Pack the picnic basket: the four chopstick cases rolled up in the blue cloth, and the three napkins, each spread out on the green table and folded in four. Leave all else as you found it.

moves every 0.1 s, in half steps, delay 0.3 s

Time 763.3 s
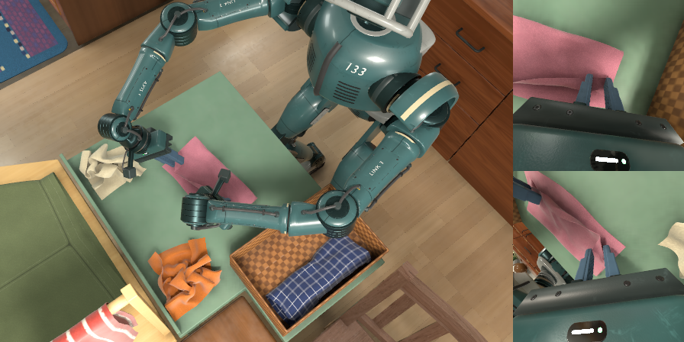C565 R461799396560580499420560501019e462742462 L497801365535586536573499432022e552745340

hold
hold
hold
R500498500499500502500 L500496500
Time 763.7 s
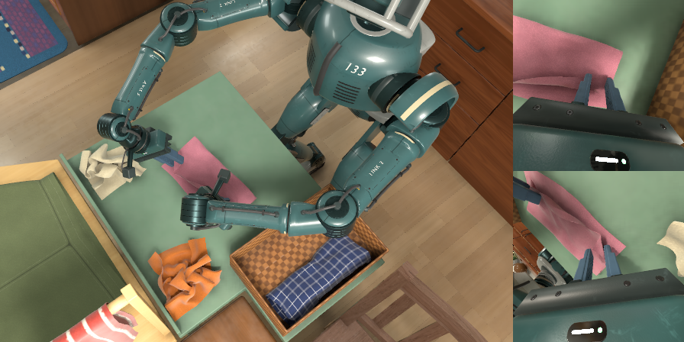C565 R460799396559581499419559501021e462742462 L497801365535586537573499432026e551745340

R498494499499500504500 L500492500499498502500
R497488500501500506500 L500486500495496504500
R497486500501498508500 L500480500492496504500
R497486500502498514500 L500480503488490503500
R497488500501498518500 L502484504484484505497
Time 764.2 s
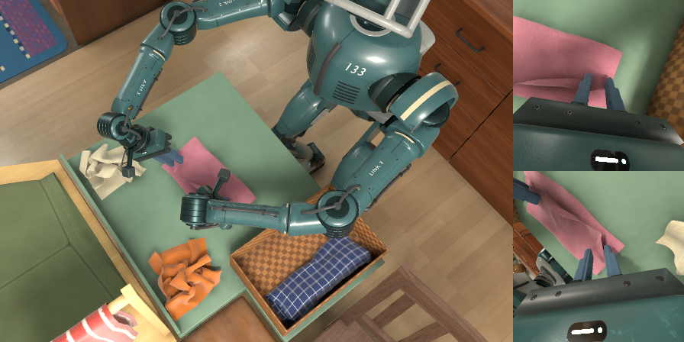C565 R460799396558581499419558501022e462741462 L497800365535586536573499432026e552744340

R500494500500498520500 L504490501481478506500
R503498500500498517497 L504496501482476504500
R506500499499498514500 L505500504484474501500
R504500498499498512500e498490506 L505500504484472501497e510482493
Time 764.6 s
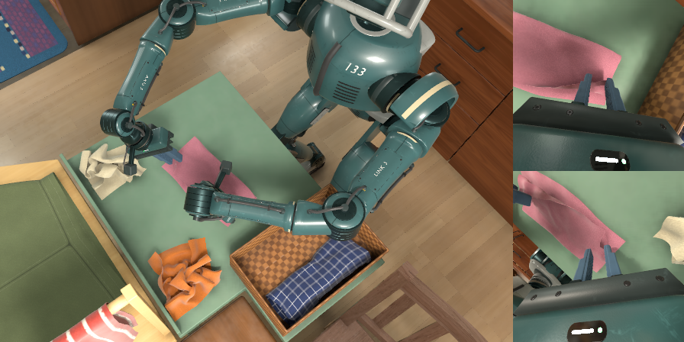C565 R460796396550587500413550500022e462737464 L497796366529591530578496438023e555740337

R504500498500498510500 L505498504484470501500
R506498499500500510497 L505498504484470501497
R507498500499500512500 L505500504486470499500
R506500499499500512500 L504500501487470501500
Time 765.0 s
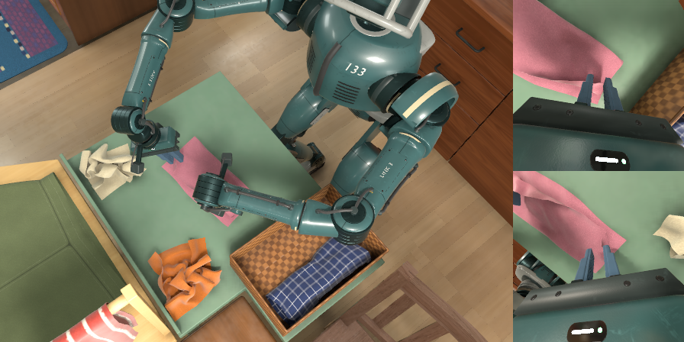C565 R460796396539592501408539499019e461733466 L498795366522595523589490456020e558737335

R507500498500498510500 L504498501489470502500
R507500498500498510497 L505500504489470502496
R506500499500500510500 L505500504489470502500
R506500499500500510500 L505500504489470502500
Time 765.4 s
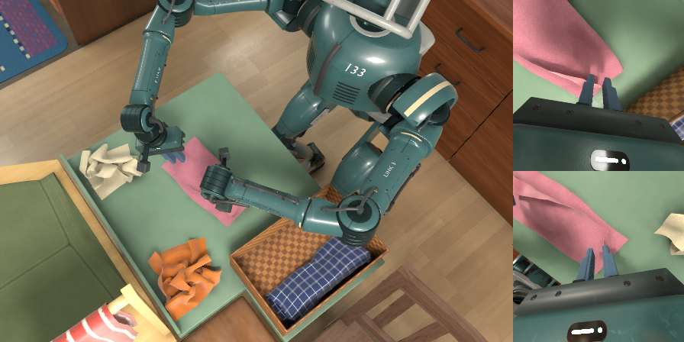C565 R462796396532595500405532499016e461731468 L499795367517597517597487478017e560735333

R507500500500500510500 L505500504490470503500e508482496
R506500499500500510500 L505500504490468503497
R506502499500500510500 L505502504490468503500
R507504498499500512497 L505504504492468501500
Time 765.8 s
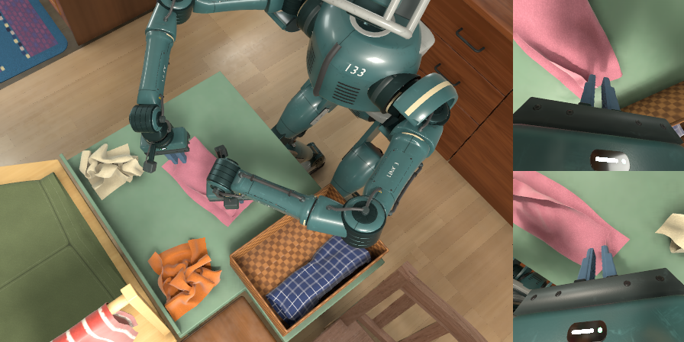C565 R463796395524597501403524498013e461729468 L500795368512599512599488502013e562733332

R507502498499502512500 L503504502493468502500
R506504499500502510500 L505504504492468504500
R506506499500500510500 L505506504492468504500
R506506499500500510500 L504508505493468502503
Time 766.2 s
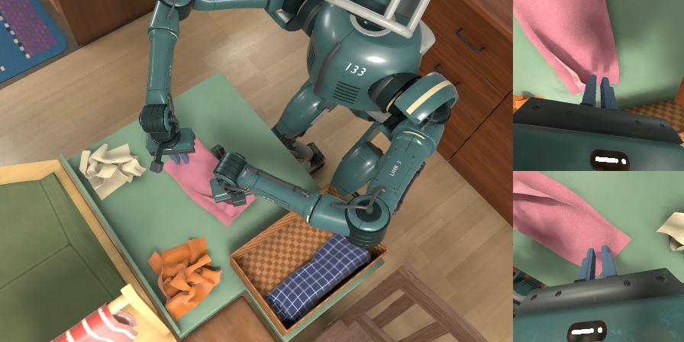C565 R464796395516599500401516498013e461726468 L501796368508599508596491527010e563730332

R506506499500502510500 L504508505496468502503
R507508498500502510500 L504508505496470502495e503490500
R506508499500500510503 L503510502495472504500
R504506501500500507503 L502508504496476502500
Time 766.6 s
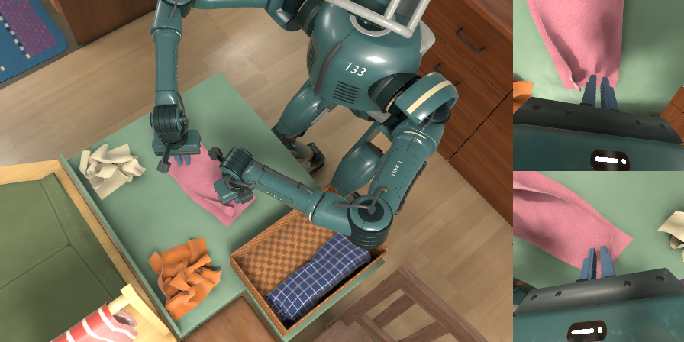C565 R465797395508600500400508499009e461725468 L502797369504600503587495550013e564729331

R503504500499502504496 L502504504499482502500
R503504500500502503500 L502502501499488502500
L501502498
hold
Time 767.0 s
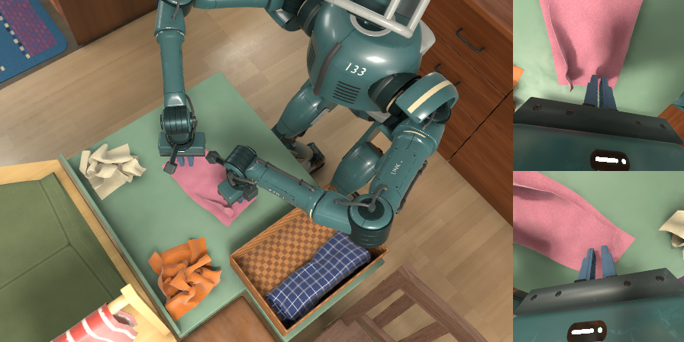C565 R467799395501600500400501500012e462724467 L502799370501600501574499567005e564728331

hold
hold
hold
hold
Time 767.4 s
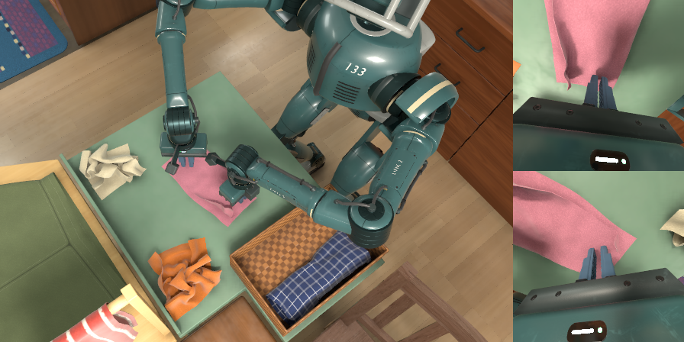C565 R467799395500600500400500501010e462723467 L502799370500600500570500571005e564728331

R500504500 L500504500
R500510500 L500510500
R500516500 L500516500
R500518500 L500518500
R500514500 L500516503
R500508500 L500510503
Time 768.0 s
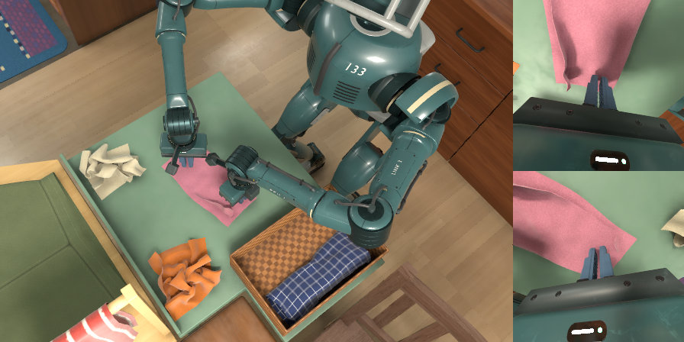C565 R467800395500600500400500500007e462724467 L502800370500600500571500571005e564729331

R500508500
L502508501
R500506500 L500506500
hold
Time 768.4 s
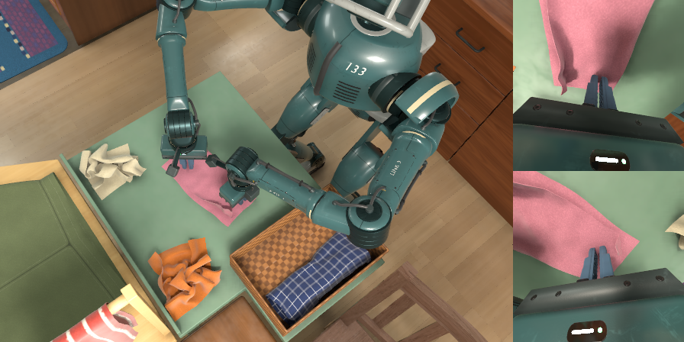C565 R467803395500600500400500501007e462725466 L502802370500600500570500571005e564730331

hold
R500504500 L502504501
hold
hold
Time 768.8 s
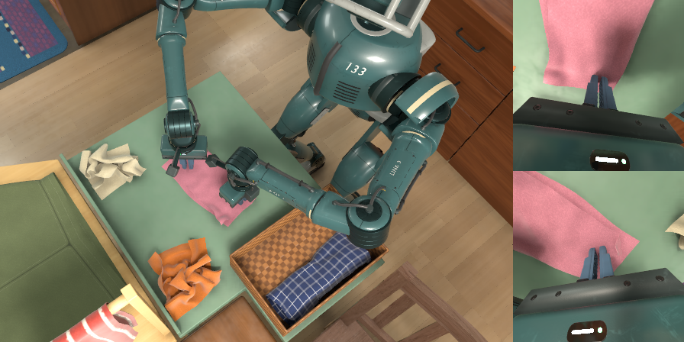C565 R467803395500600500400500501007e462725466 L502802370500600500570500571005e564730331

L500504500
R496504499 L497504498
R493504500500500500507 L494504495501500498510
R490504500 L492504491
R490504500500500500509 L492506491500500500520
R490504500 L492504491
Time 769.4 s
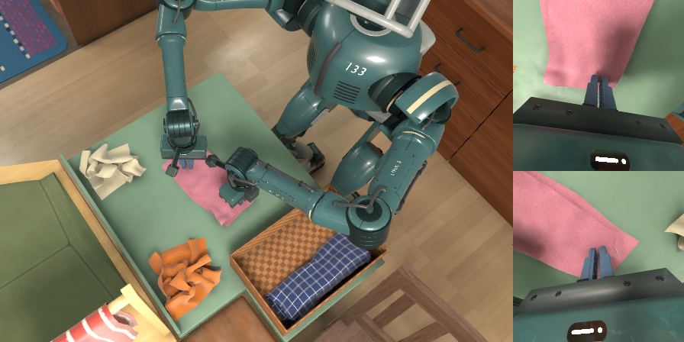C565 R467803395500600500400500501007e462725466 L502802370500600500570500571005e564730331

R492504501500500500508 L493504492500500500512
R489506502 L492506491
R489504502500500500508 L493504492500500500511
R489506502 L492504491
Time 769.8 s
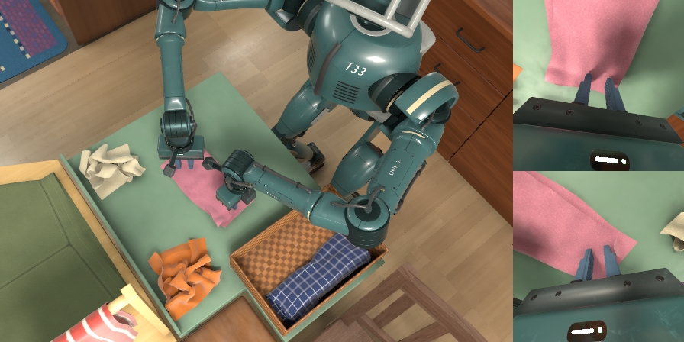C565 R465803395500600500400500500024e462726466 L500802368500600500570500571029e563730332

R489506502500500500508 L492504491501500498511
R489504502 L492506491
R489506502503500500507 L493506492500500500511
R489506502 L494504491
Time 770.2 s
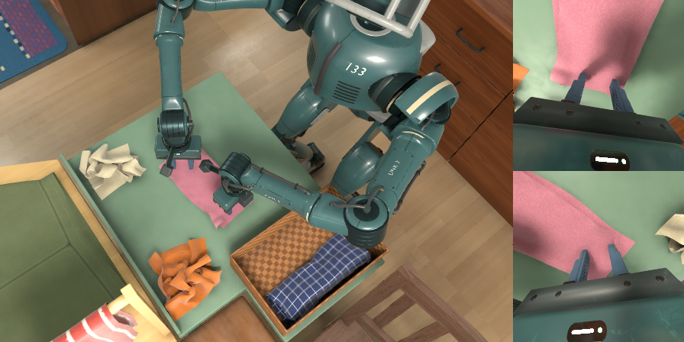C565 R463802395500600499400500500039e462726467 L498802366500600500570500571048e563731332

R489506502500500500508 L494504491501500498511
R488504503 L493506492
R488506503500502500508 L495506494501500498511
L496506495
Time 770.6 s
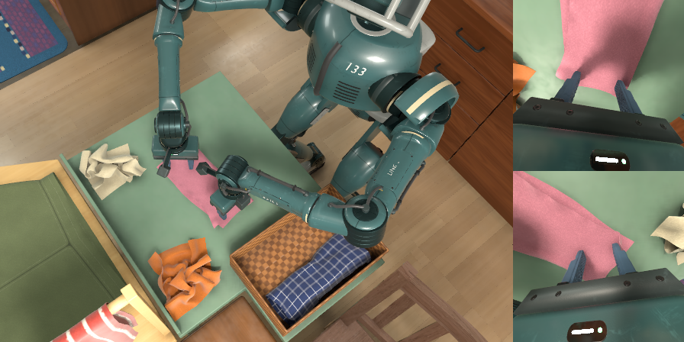C565 R461802395500600500400500500053e462726466 L497802365500600500570500571067e562731332

hold
hold
R496504502
hold
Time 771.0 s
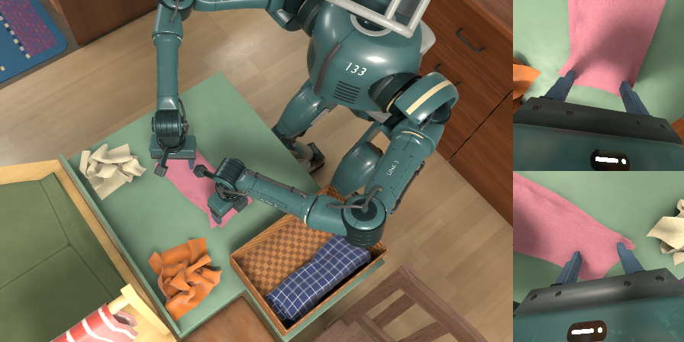C565 R460802395500600499400500500064e461726467 L495802364500600500570500571082e562732332

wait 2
R499496502 L501496498
R499486502 L501486498501498498500
R499466502501504498500 L500474500500492500500
R498452503503508500496 L498468503500486500494
R494454508502512501500 L492472507498478499500
R491466513500516500495 L487484511498470499488
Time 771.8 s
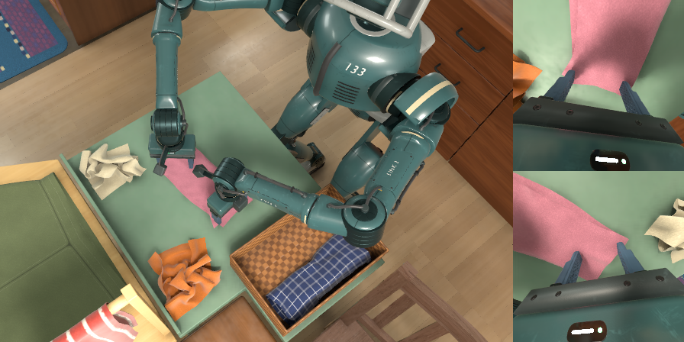C565 R460800395500600500400500501065e461726467 L496800363500600501569499572083e562731332

R487474518500520500500 L486490512500468500500
R484480518500520500496 L486492512500468500494
R482484521500520500500 L485494514500466500500
R483486523501520498495 L484496515500468500493e485490514
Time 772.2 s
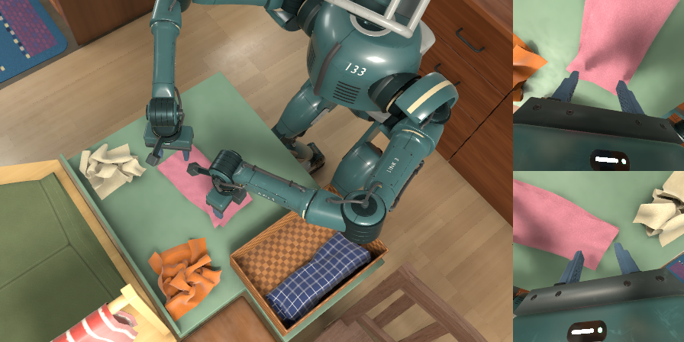C565 R458791397500600500401500511056e462721470 L494795365500600500555500584069e561729333

R483488523501520498500 L484496515500468500500
R485490521500520500496 L485496514500468500494
R483490523500520500500 L487500515500468500500
R483490523500520500496 L487500515500466500495
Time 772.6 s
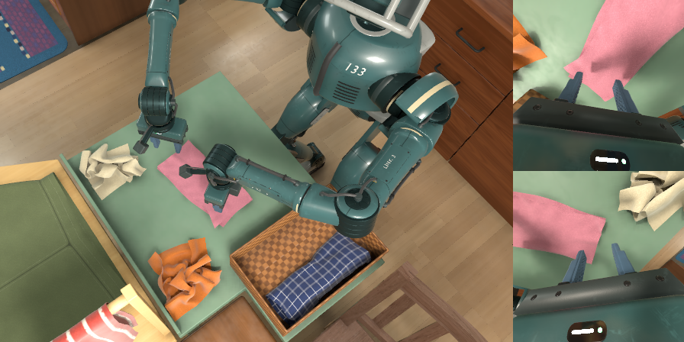C565 R455788402501600501404500526047e461719474 L490794368500600500532500595056e557727336

R482490521500520500500 L485500517500468500500
R485490521502520501497 L485500517500468500496
R485488521502520501500 L487500515500468500500
R486488519500518500497 L487502515500468500496e487492515
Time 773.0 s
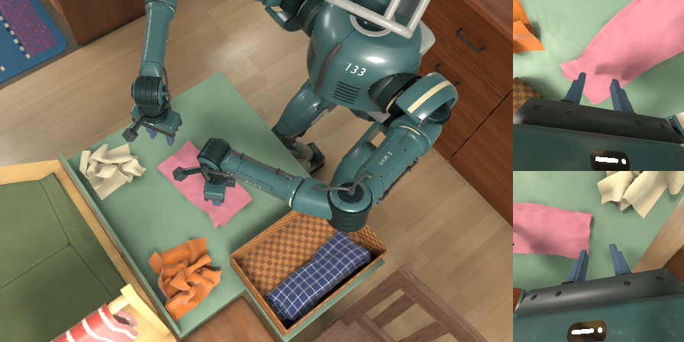C565 R451786406501600500409501541039e461718479 L487793371500600500508500600045e554727339

R486488519500518500500 L485504514500468500500
R486488519500520500497 L485506514500468500497
R486490519500520500500 L488508513500466500500
R485490521500518500500e503490517 L488510516500466500497
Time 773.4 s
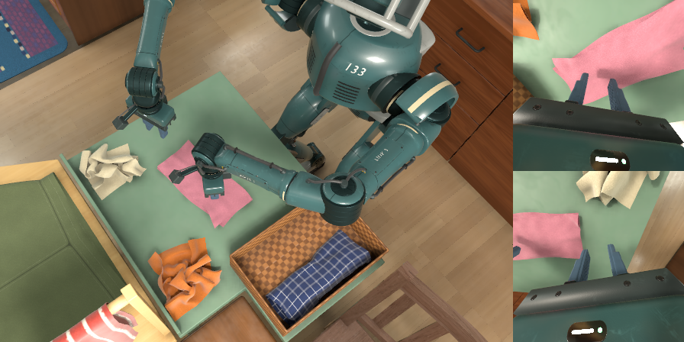C565 R448783411500600501416500554033e461717483 L484794375500600500484500599037e551726342

R485490521500518500500 L487512515500468500500
R486490519500518500495 L487512515500468500500
R486492519502520501500 L488514513500468500500
R486492519502518501500 L488514513500468500496
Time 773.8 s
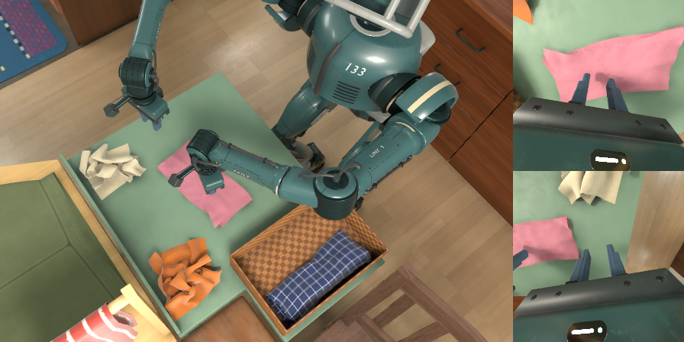C565 R444781415501600500424500565030e461716487 L481795378500600500459500591031e548727345

R485494517500516500500 L488514513500470500500
R488496513500514500500 L489514512500476500500
R492496511500512500500 L494510508500484500500
R495498506500506500497 L496506505500490500500
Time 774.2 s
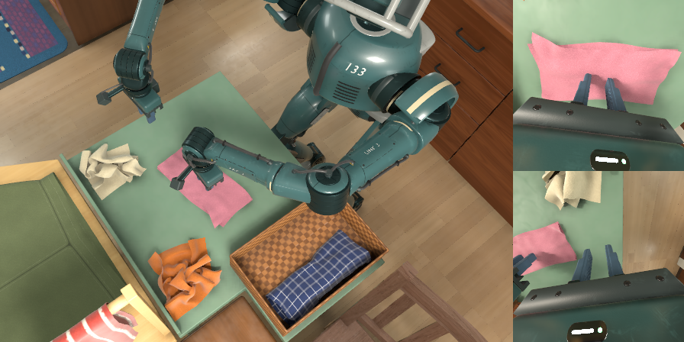C565 R441779419500600501434499575025e461715490 L478798381500600500438500579027e545729348

R498500503500502500500
hold
R500500500
hold
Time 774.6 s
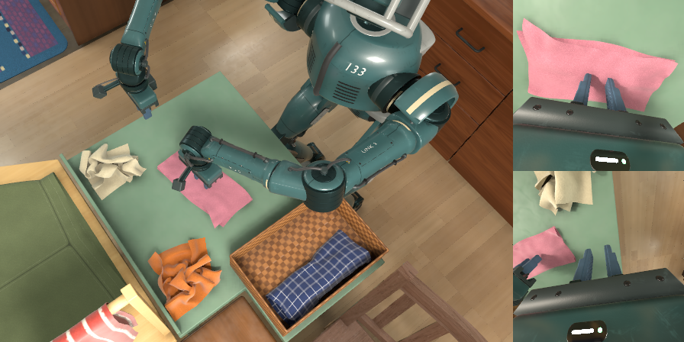C565 R440778421500600501439500580022e461715492 L477800382501600501430500571027e543730350

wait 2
L501502498
L501508498
L501514498500498500500
L501516498
L501514498
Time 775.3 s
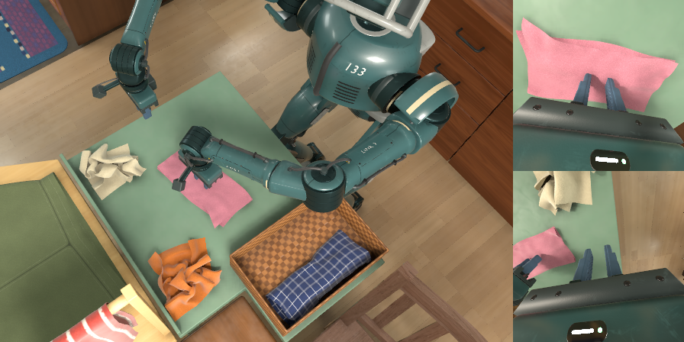C565 R439778421500600501440500580022e461715492 L477801382500600501430500571027e543730350

L501514498
L501512498500500500500
L501510498
L501508498
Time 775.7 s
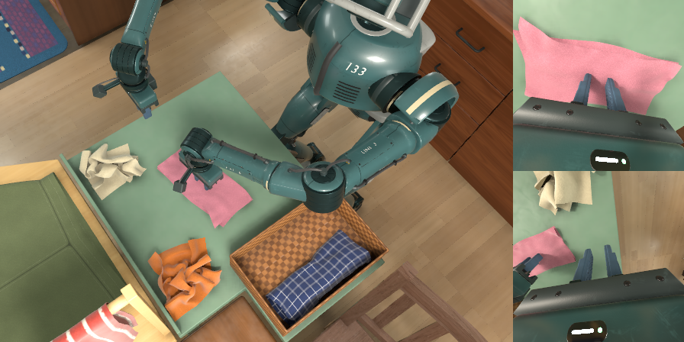C565 R440778421500600501440500580022e461715492 L477802382500600500429500571027e543731350

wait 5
L501506498500500500495
hold
L501508498
hold
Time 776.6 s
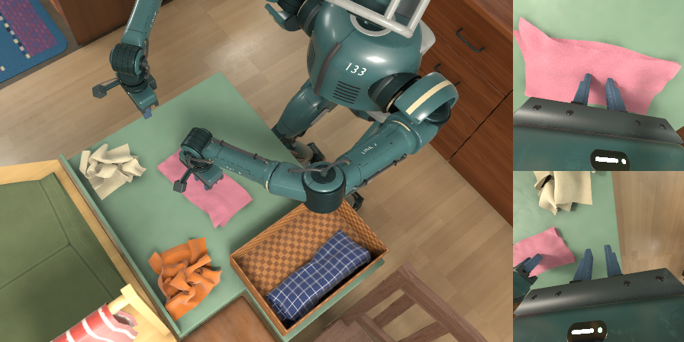C565 R440778421500600501440500580022e461715492 L477802382500600500429500571027e543731350

L500508500501500498496
hold
hold
L502506501500500500500
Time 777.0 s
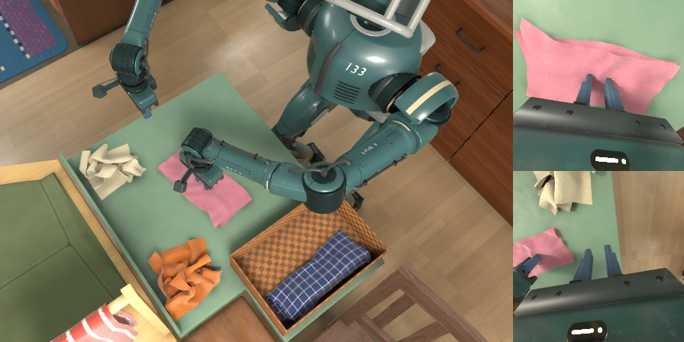C565 R440778421500600501440500580022e461715492 L477802382500600500429500571022e543731350

L502508501500500500495
hold
hold
L500506500
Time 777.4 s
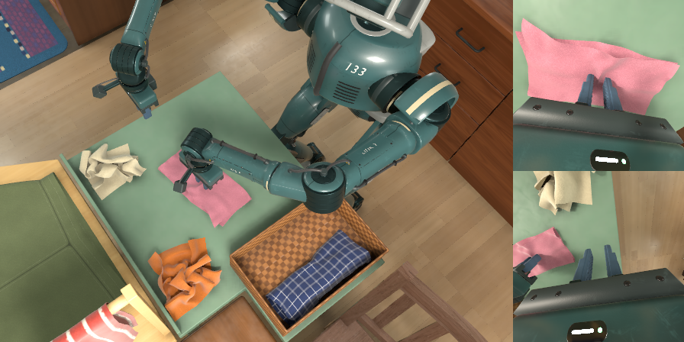C565 R440778421500600501440500580022e461715492 L477802382500600500430500571015e543731350

L500508500500500500495
hold
hold
hold
L502506501501500498497
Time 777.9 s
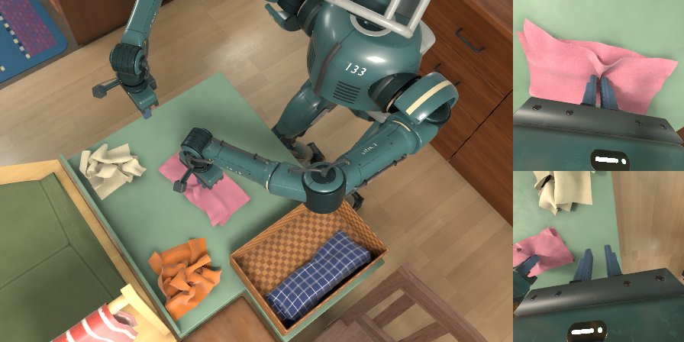C565 R440778421500600501440500580022e461715492 L477802382500600500430500571009e543731350

hold
L502508501500500500505
hold
L500508500501500498495
hold
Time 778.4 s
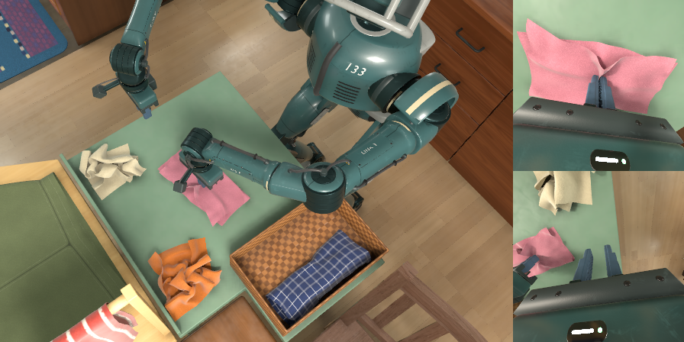C565 R440778421500600501440500580022e461715492 L477802382500600500430500571003e543731350

hold
hold
hold
hold
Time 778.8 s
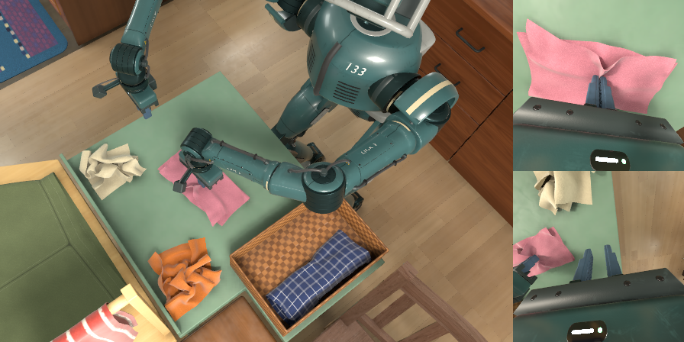C565 R440778421500600501440500580022e461715492 L477802382500600500430500571002e543731350

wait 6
L502500501
L502494501
L500480500500498500500
L500470500
L500472500
L500482500
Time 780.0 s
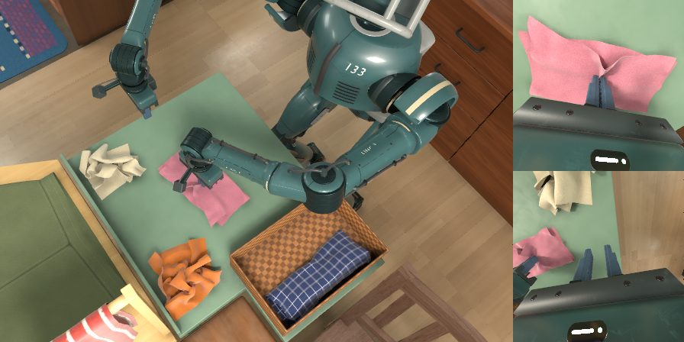C565 R439778421500600501440500580022e461715492 L477801382500600500430500571002e543731350

L500490500
hold
hold
hold
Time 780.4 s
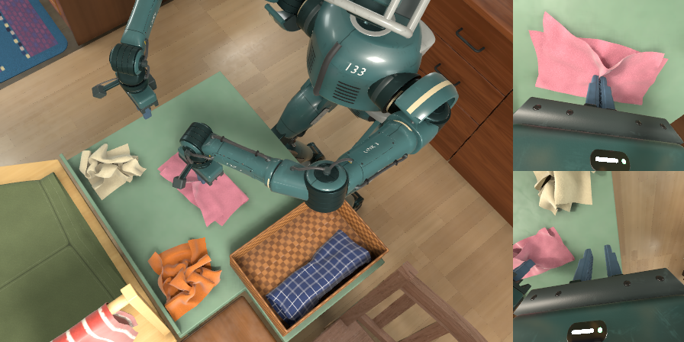C565 R439778421500600501440500580022e461715492 L477796382500600500429500570002e544729350

L500506500
L500512500
L498520499
L498526499
L500522500
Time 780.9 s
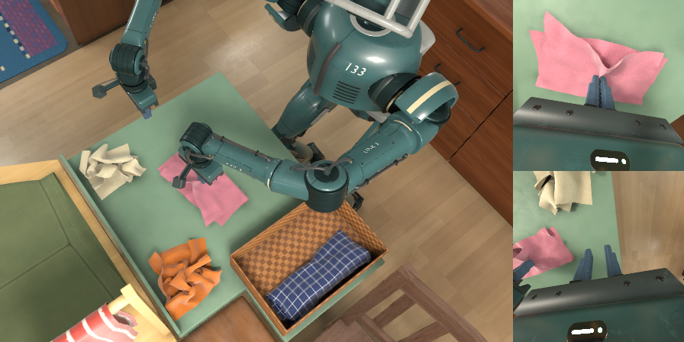C565 R439778421500600501440500580022e461715492 L477796382500600500429500570002e544729350

L500514500
hold
hold
hold
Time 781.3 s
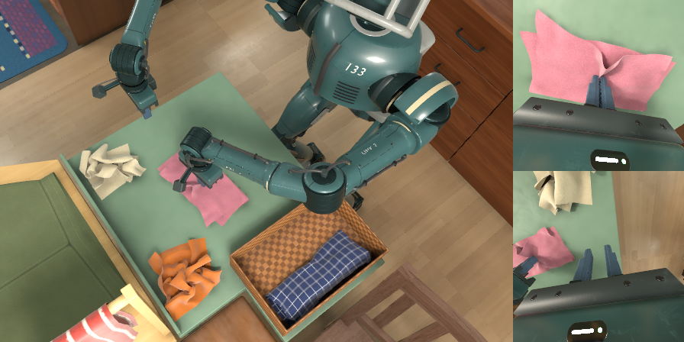C565 R439778421500600501440500580022e461715492 L477801382500600500429500570002e543731350

L500502500
L500504500
L500506500
hold
L500506500
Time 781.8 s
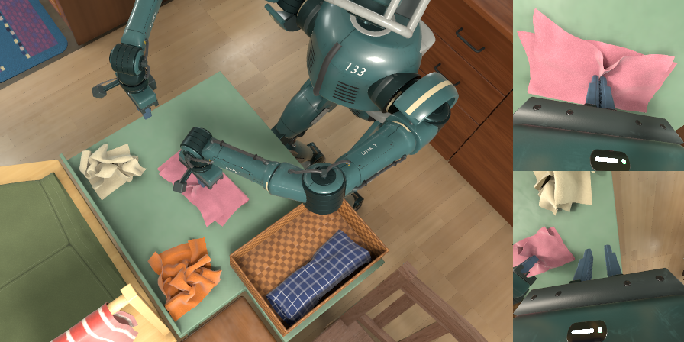C565 R439778421500600501440500580022e461715492 L477802382500600500429500570002e543732350

hold
L500504500
hold
L500502500
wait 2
L500502500500500500510
L500502500500500500508
hold
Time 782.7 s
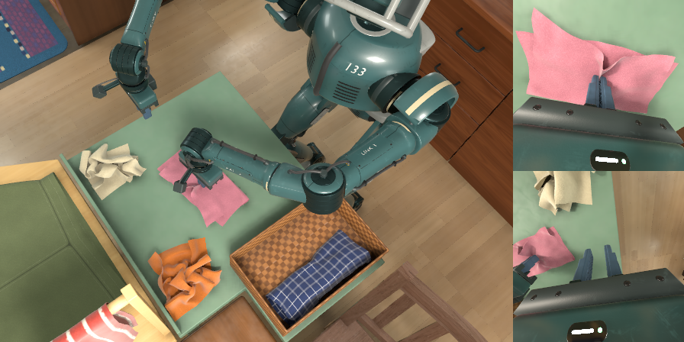C565 R440778421500600501440500580022e461715492 L477802382500600500429500570002e543732350

L500502500500500500497
hold
L500502500500500500506
hold
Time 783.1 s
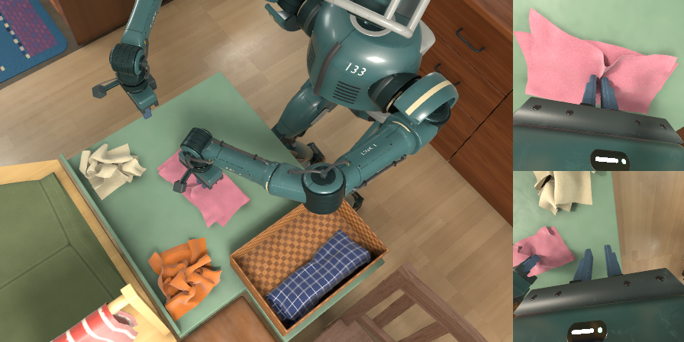C565 R440778421500600501440500580022e461715492 L477802382500600500429500570005e543732350

hold
L500502500500500500509
hold
hold
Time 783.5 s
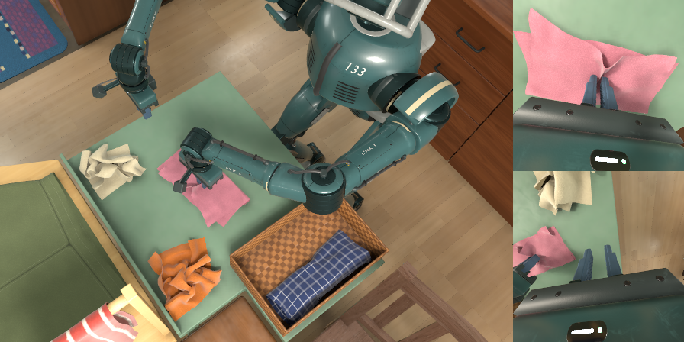C565 R440778421500600501440500580022e461715492 L477802382500600500429500570009e543732350

hold
L500502500500500500509
hold
hold
hold
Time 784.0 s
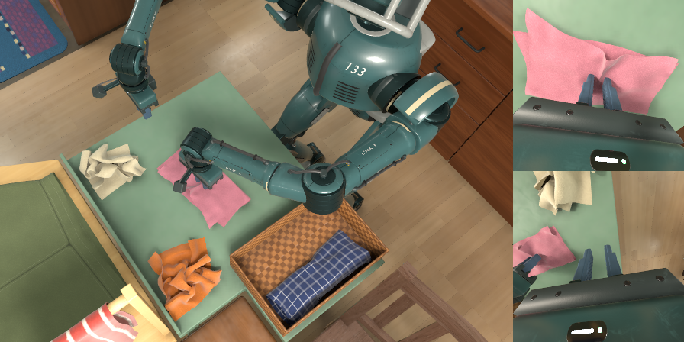C565 R440778421500600501440500580022e461715492 L477802382500600500429500570017e543732350

L501504498500500500509
hold
L501502498
hold
